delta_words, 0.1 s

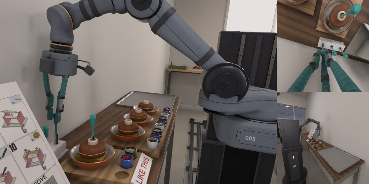R -247 231 615, -10 99 -2, 73 6 -68, 16. Base. Camera 359, 1 22 98, 100 -5 0

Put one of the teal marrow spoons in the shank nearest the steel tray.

R right 10 up 25 away 13 close 1
